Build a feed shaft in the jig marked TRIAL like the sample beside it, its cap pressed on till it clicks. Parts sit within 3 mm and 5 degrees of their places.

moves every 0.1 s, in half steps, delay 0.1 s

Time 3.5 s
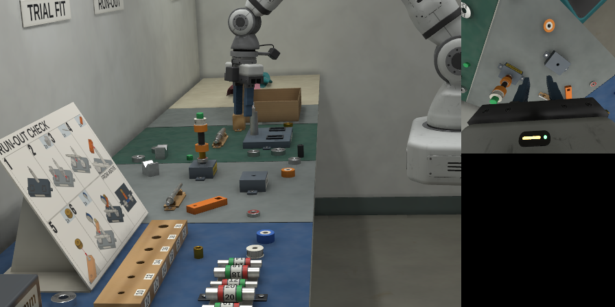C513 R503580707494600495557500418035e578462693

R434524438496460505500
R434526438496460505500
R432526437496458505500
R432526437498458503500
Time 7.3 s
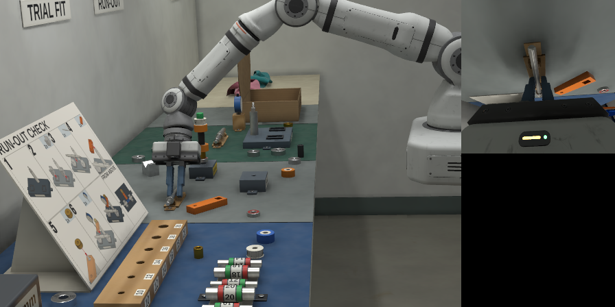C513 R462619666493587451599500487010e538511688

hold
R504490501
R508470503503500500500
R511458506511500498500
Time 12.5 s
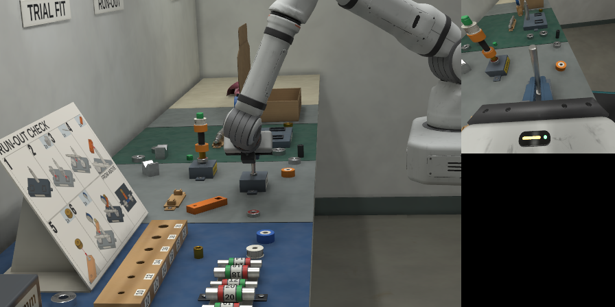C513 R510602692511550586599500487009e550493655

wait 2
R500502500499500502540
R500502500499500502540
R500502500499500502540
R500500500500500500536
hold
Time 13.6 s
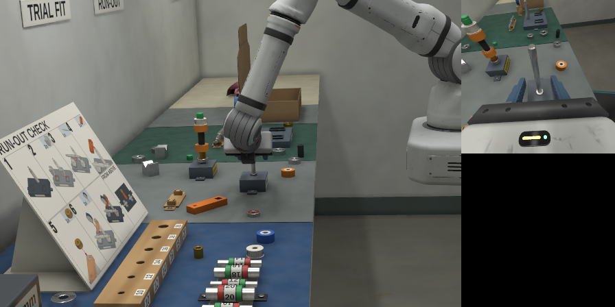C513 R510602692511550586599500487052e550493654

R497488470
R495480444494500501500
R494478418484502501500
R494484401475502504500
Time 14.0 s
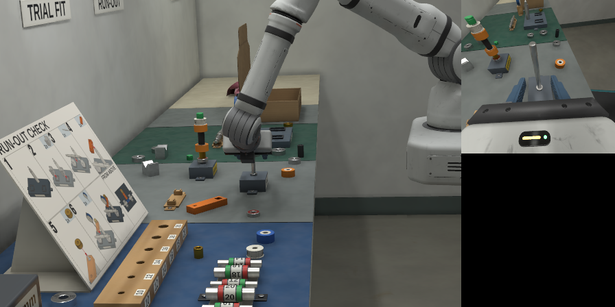C513 R510600686511551585599500487052e551493652

R495492392469504505500
R498504389465504504500
R499510387464504505500
R499518387464504505500
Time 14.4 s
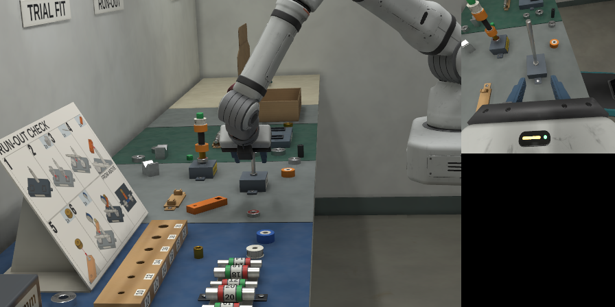C513 R509599666511567574599500485052e557488646

R501522388464504505500
R501528401469504505500
R501530421475504504500
R501532446482502501500
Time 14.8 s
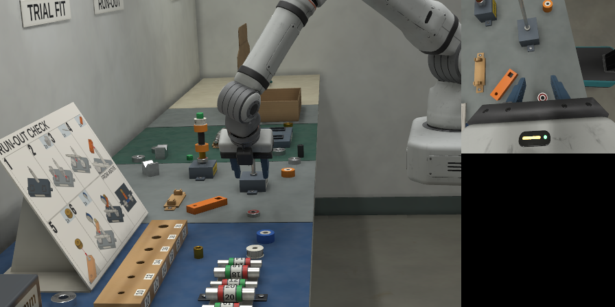C513 R508603644510582556598500482052e560488641

R499528472489502502500
R500520490
hold
hold
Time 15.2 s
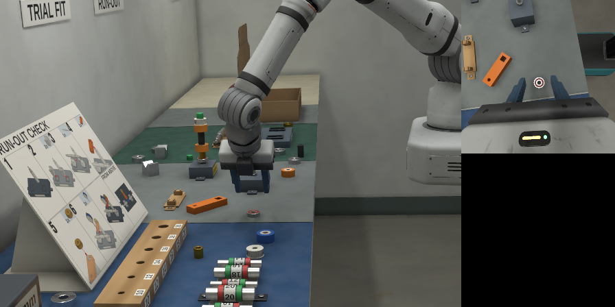C513 R508608637510587549598500481052e559490638

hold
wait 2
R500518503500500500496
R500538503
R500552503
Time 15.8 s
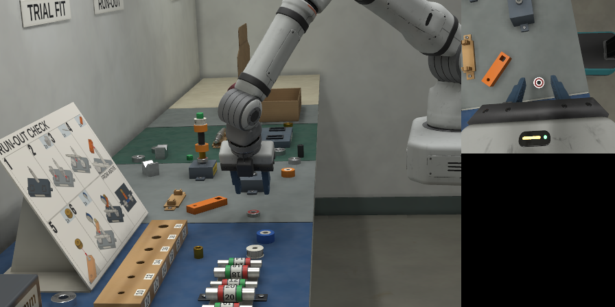C513 R508609637509587549598500481052e559491638

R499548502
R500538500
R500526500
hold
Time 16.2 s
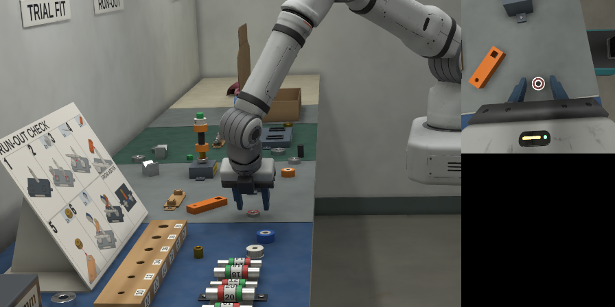C513 R508619637510587549598500481048e555497637

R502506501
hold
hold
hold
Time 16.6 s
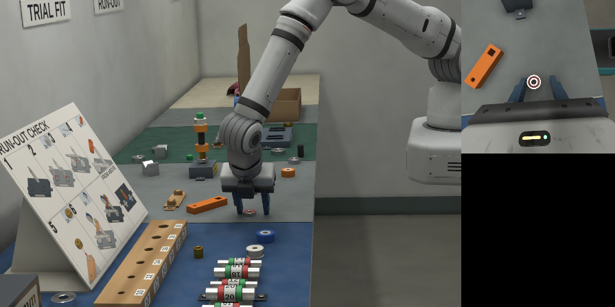C513 R508621637509587549598500481048e555498636

hold
R495498504
R491498506
R490500507
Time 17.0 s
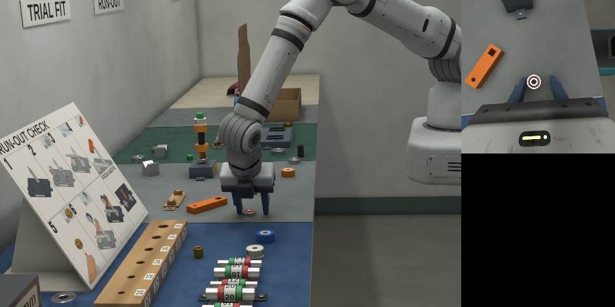C513 R508620637509587549598500481048e555498636

R491500506
hold
hold
hold
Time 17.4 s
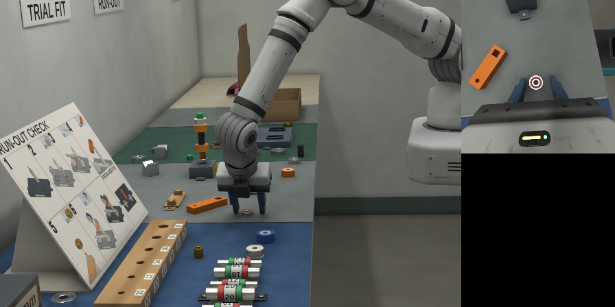C513 R506620638509587549598500481048e554499637

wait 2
R500500500500500500460
R500500500500500500460
R500500500500500500460
R500500500500500500460
R500500500500500500466
hold
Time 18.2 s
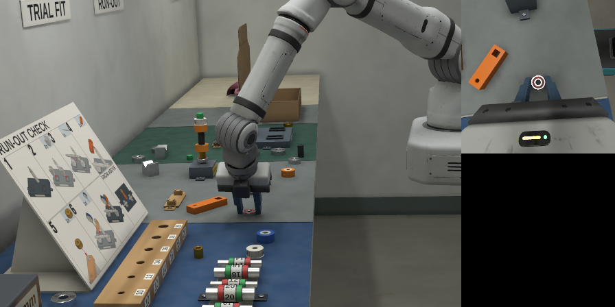C513 R506620638509587549598500481029e554499637

R501488506
R502466511
R503442530500498500500
R503426552500494500500
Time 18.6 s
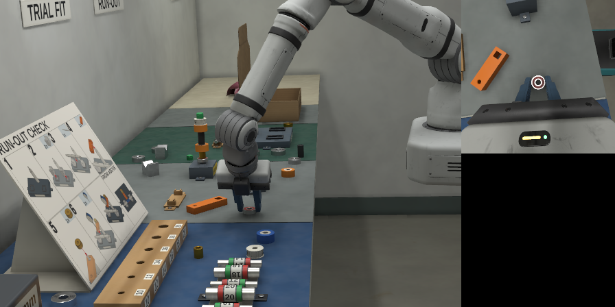C513 R506618639510587549598500481029e554497638

R504422575500492500500
R505420584501492498500
R507422588503490500500
R506424589503490500500
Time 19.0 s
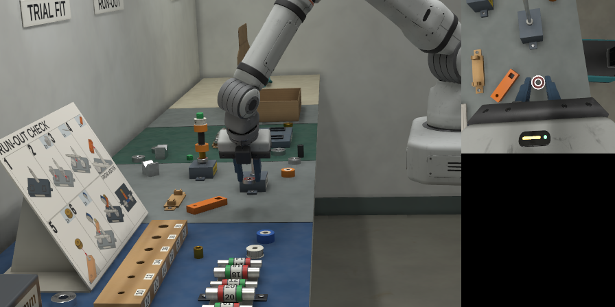C513 R507603652507587549599500485029e560483648

R506424589502490501500
R506424589500492500500
R506426589500492500500
R506430592501492498500
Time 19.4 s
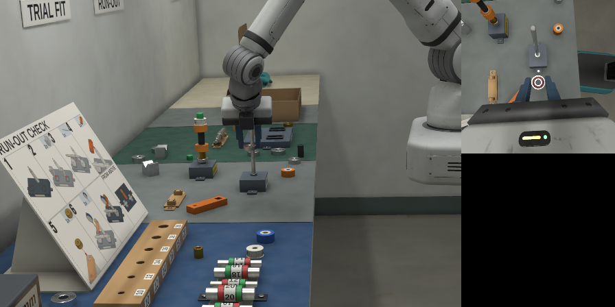C513 R508588670504587549600500492029e568471659

R506438586503492500500
R506452576502494501500
R504476558502496501500
R502502534
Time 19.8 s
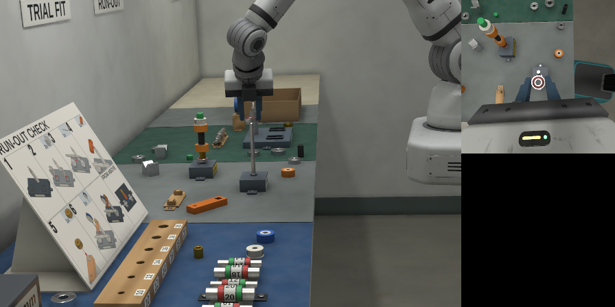C513 R510576687501587550600500497029e577463669

R500514513
hold
hold
hold
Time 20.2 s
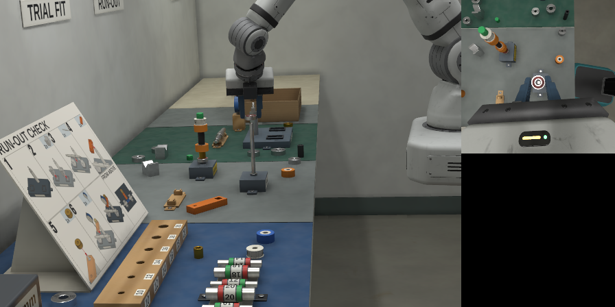C513 R510577691501586550600500498029e577462671

hold
hold
R500508500
R501520498
R501532498
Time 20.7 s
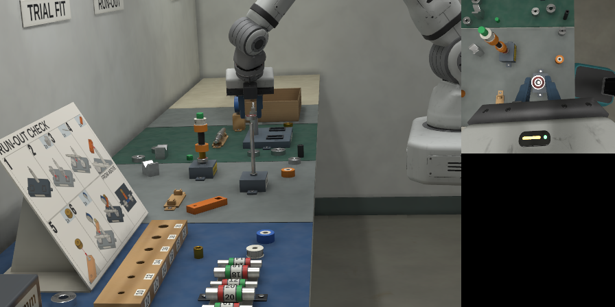C513 R510577691500586550600501498029e576463671

R500540500
R500560500
R500578500
R500592500
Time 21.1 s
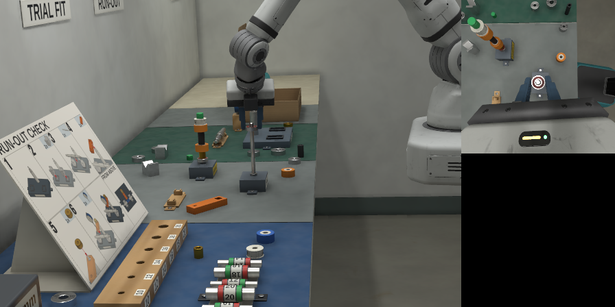C513 R510585691501586550600500498029e572466670

R500592500
R500584500
R500572500
R500552500
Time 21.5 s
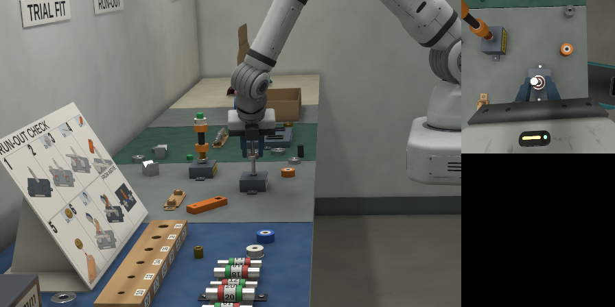C513 R510603691501586550600500498029e561476668

R500534500
hold
R501504498
hold
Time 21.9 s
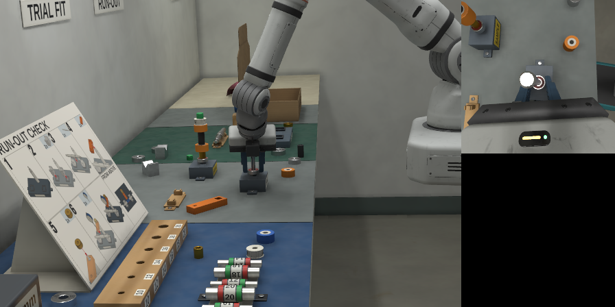C513 R510611691501586550600500498029e557480668

hold
R500502500498500499500
hold
hold
R500502500500500500522
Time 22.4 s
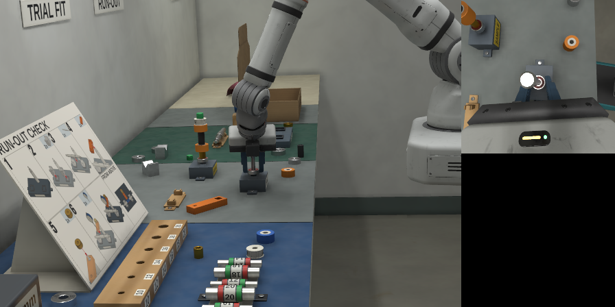C513 R510611691501587550600500498029e557480668

hold
hold
hold
hold
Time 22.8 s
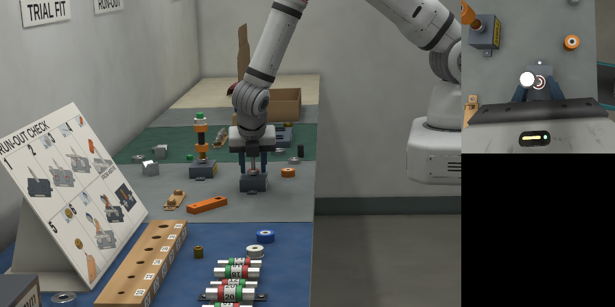C513 R510611691501587550600500498044e556481668

hold
R501498496
R501490478
R499482454500498500500
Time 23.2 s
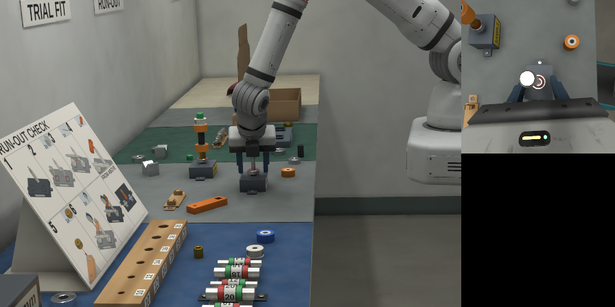C513 R510611690501587550600500498051e556481668

R494474424500490500500
R487474403500482500500
R479476390500478500500
R475482387500476500500
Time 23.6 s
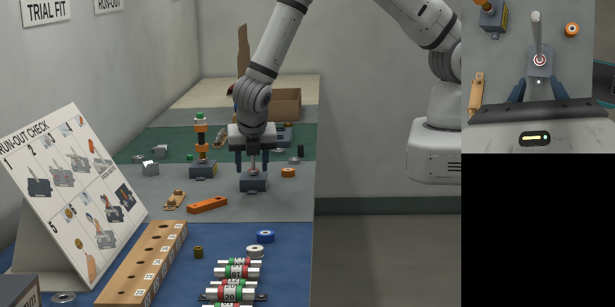C513 R508606675497586550600500506051e560479660

R472488387500474500500
R470492386500472500500
R469492387500474500500
R469494387498474499500
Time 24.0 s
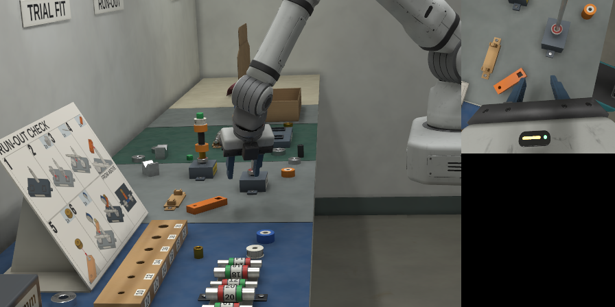C513 R503604652488586549597500524051e562480649

R466496388497474500500
R466496388499472502500
R466496388500472500500
R466494388500474500500
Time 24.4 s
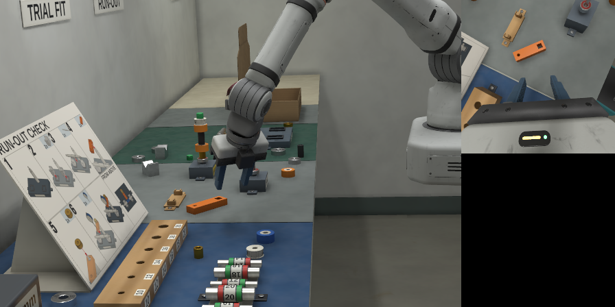C513 R496603630479586546591500542051e563485638

R466494388500474500500
R466496388499474502500
R466496388499472502500
R466496388500472500500
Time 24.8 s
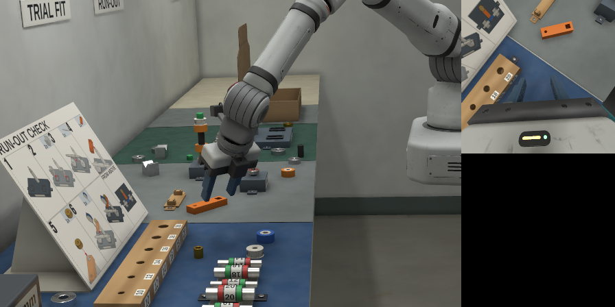C513 R489602607471587541582500557051e564493628

R468496389500474500500
R468500392500474500500
R473506405499478502500
R476514425499482502500
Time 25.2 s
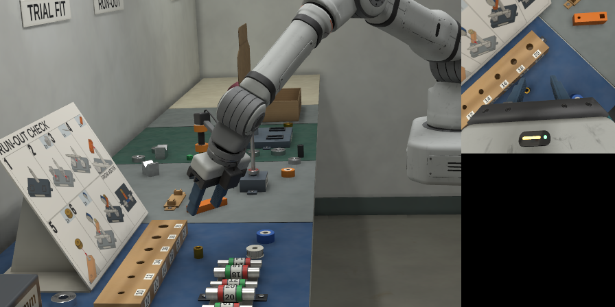C513 R482602586465587536570499571051e563504619

R486520452499490502500
R492520477
R498514493
hold
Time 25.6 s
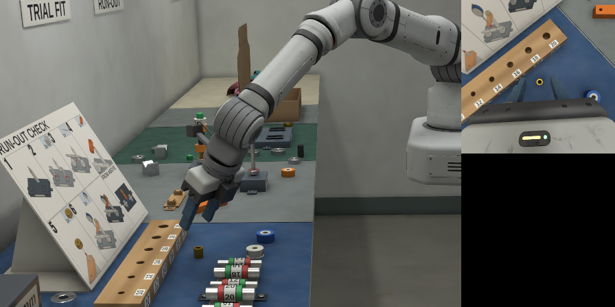C513 R479606577462586533566500575051e563513614

hold
hold
hold
R500520503500500500485
R499540504
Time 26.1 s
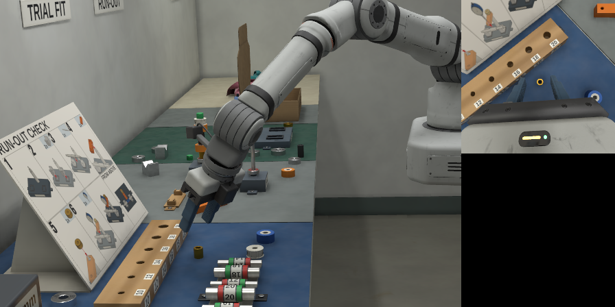C513 R479606577462586533566500575051e562514614

R498558506
R498558503
R500548503
R500530500
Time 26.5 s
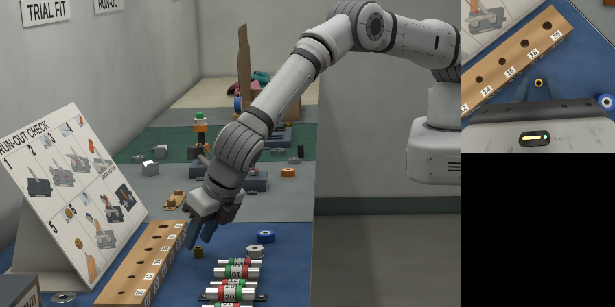C513 R479617578462586533566500575036e561519613

R498512499
hold
hold
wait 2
R502500501500498500464
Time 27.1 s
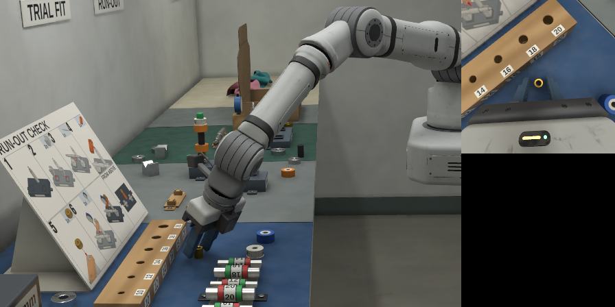C513 R479620578462586533566500575036e560522612

hold
R500500500500500500500
hold
hold
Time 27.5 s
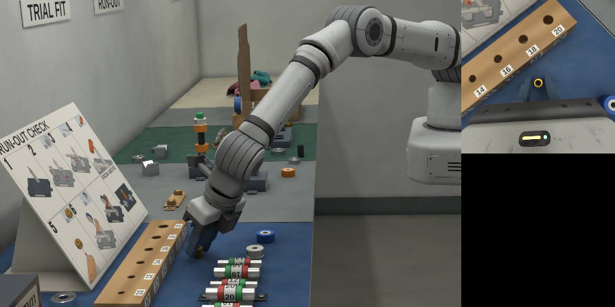C513 R479620578462586533566500576023e560522613

hold
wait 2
R502488507
R505468516
R511450543500506500500
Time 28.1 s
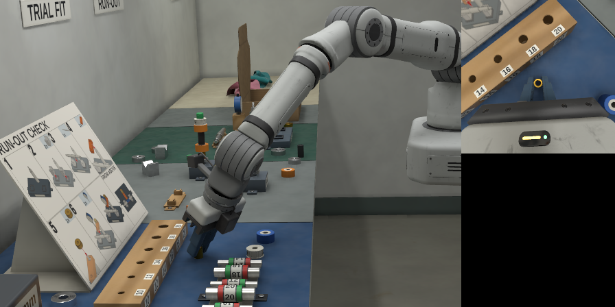C513 R479620578462586533566500576017e560522613

R520444574500516500500
R526448599498524499500
R531450610498526499500
R530454614501526498500
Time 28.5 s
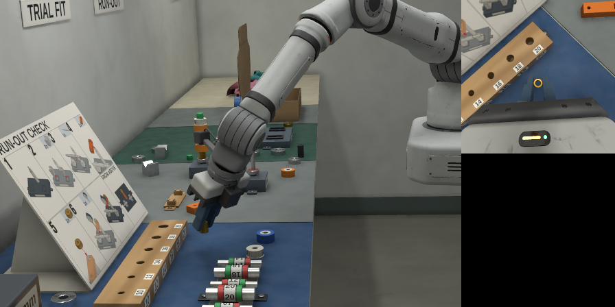C513 R482610591465587535572501570017e562506619

R530458614501526498500
R530460614501528498500
R531458615501528498500
R533458614503528500500
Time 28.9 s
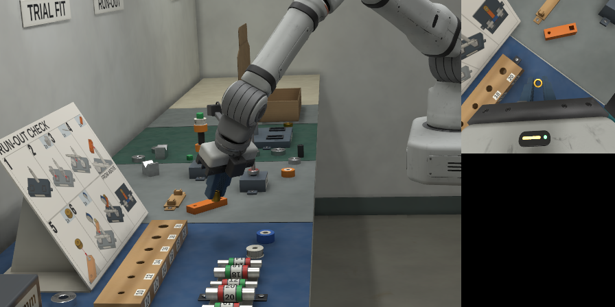C513 R489601613472587541583501556017e564491630

R531460613500528500500
R530460614500528500500
R530458614500526500500
R530458614501526498500
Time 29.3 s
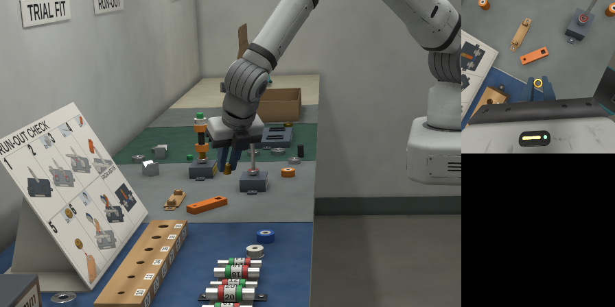C513 R495593636480587545592501539017e566479642

R531460613501526498500
R530460614501528498500
R530460614502526501500
R531458613502526501500
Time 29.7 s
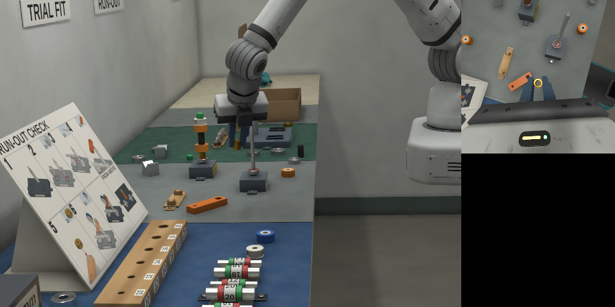C513 R501585658489587548598500522017e571470655

R531460613500526500500
R529466606501524498500
R525474593501520498500
R520484570501512498500
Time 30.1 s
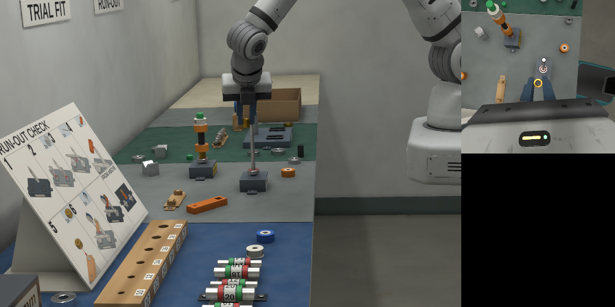C513 R507577681498587549600500504017e576464666

R514496545
R505504524
hold
hold
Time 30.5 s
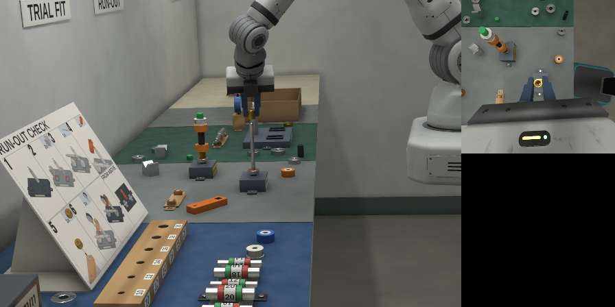C513 R510576691501587550600500499017e577462671

hold
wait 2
R502508501
R502518501
R500528500
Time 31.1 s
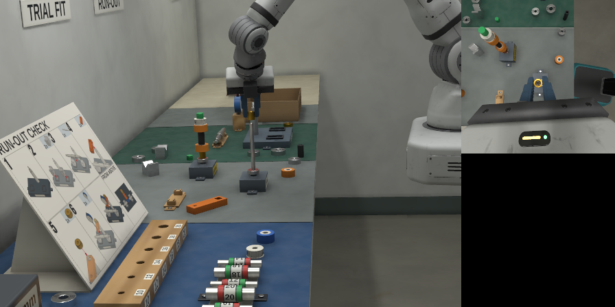C513 R510577691501587550600500499017e577462671

R498536499
R500554500
R500574500
R500586500
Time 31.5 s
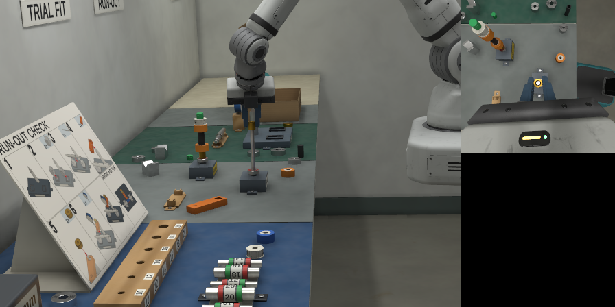C513 R510584691501587550600500499017e573465670

R500588500
R500580500
R500568500
R500548500
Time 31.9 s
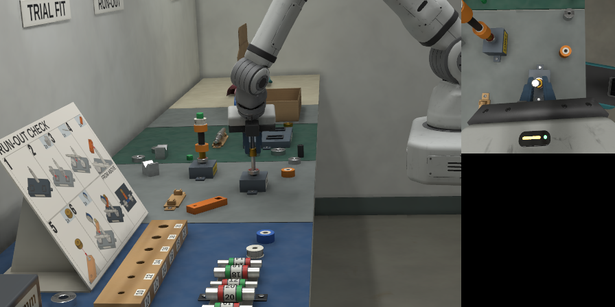C513 R510601691501587550600500499017e562474669

R500530500
R500512500
R500504500
hold
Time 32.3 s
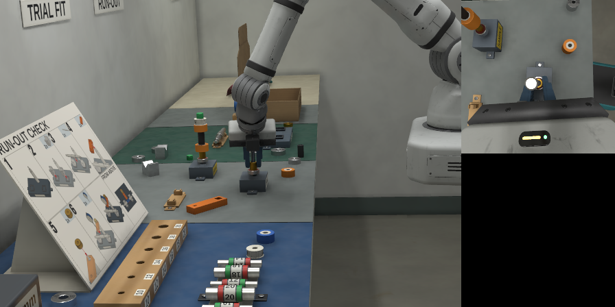C513 R510608691501587550600500499017e558478669

hold
R500502500500500500540
R500502500500500500540
R500502500500500500540
R500502500500500500540
R500502500500500500540
R500502500500500500540
R500502500500500500540
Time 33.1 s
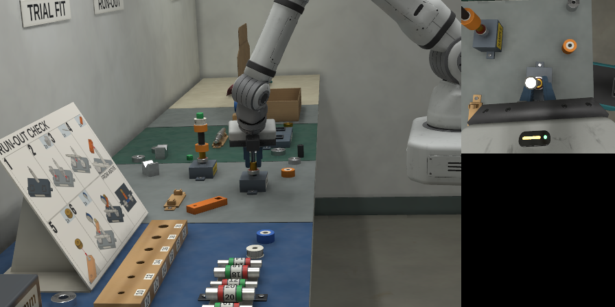C513 R510608691501586550600500499018e558478668

hold
hold
hold
hold
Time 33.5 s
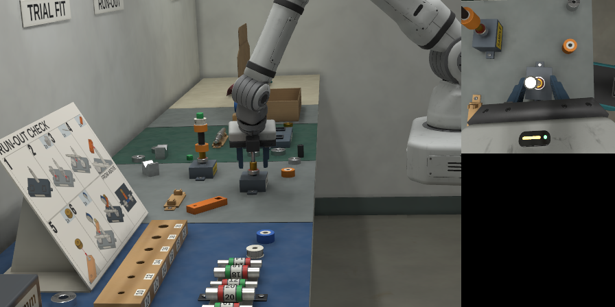C513 R510608691501586550600500499054e558479668

hold
R500488500
R500466500
R502436501
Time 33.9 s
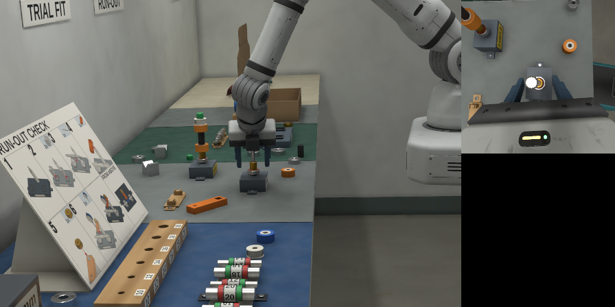C513 R510607691501586550600500499058e559478668

R503412502500496500500
R508400509500492500500
R520398520500488500500
R537422537500488500500
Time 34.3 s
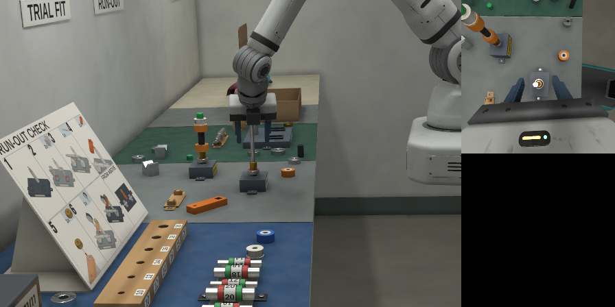C513 R511590692499587550600500502058e568469670

R554464558500488500500
R565510570500488500500
R565542570501488498500
R561562563501490498500
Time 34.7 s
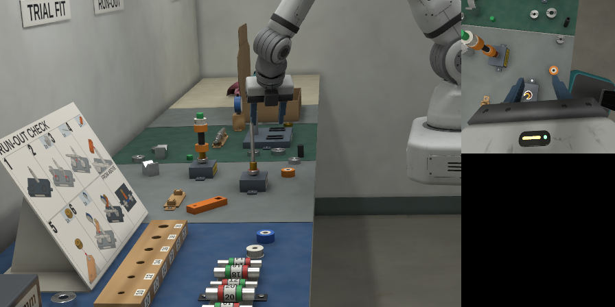C513 R522585704494587549599501511058e581460676

R552574554500490500500
R541578543500490500500
R527574527500490500500
R513560512
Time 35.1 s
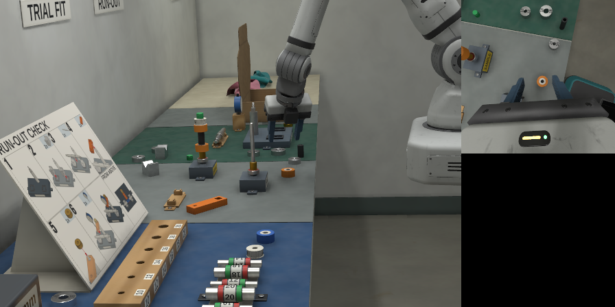C513 R532599714491587549598500518058e576462682

R505542504
R502524501
R500510500
hold
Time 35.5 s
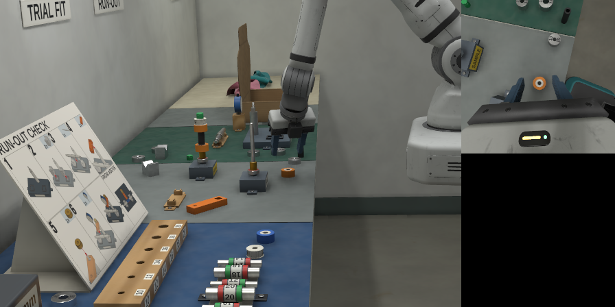C513 R533607715490587549598500520058e569468683

hold
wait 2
R500520500500500500496
R498540499
R498556499
